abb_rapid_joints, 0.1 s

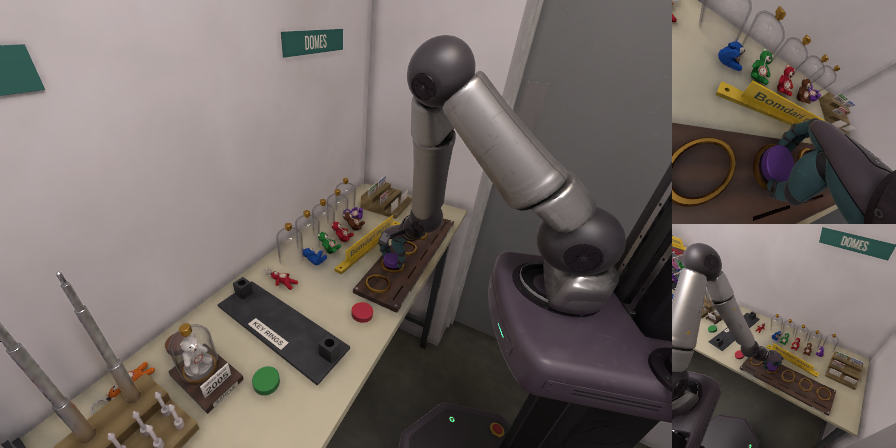R joints 12 48 -27 129 -1 -26 23, 356 -270 895, -9 -8 -99, 65 -76 0, 51, tips 15 14 124, 24 80 125, 6 80 125, -10 42 58, -22 41 52. Torso joints 778. Base. Camera 346 510 1499, 19 -82 -54, -97 -23 0
MoveAbsJ [12.1,47.8,-27.4,128.7,-1.1,-26.0,23.0], vmax, fine, tool0;
g_MoveTo 50.6;
Set_thumb [15.2,14.1,124.1];
Set_index [23.7,79.8,125.2];
Set_middle [6.2,79.6,125.3];
Set_ring [-9.6,41.6,57.5];
Set_little [-21.6,41.1,52.5];
Set_torso [778.4];
Set_base [0.0,0.0,0.0];

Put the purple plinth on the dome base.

MoveAbsJ [12.5,49.8,-26.8,128.4,-0.6,-27.6,23.4], vmax, fine, tool0;
g_MoveTo 35.6;
Set_thumb [15.3,21.4,123.4];
Set_index [23.0,76.3,124.9];
Set_middle [6.2,75.0,124.5];
Set_ring [-9.7,41.1,58.0];
Set_little [-21.3,41.2,52.5];
Set_base [0.1,0.0,0.0];
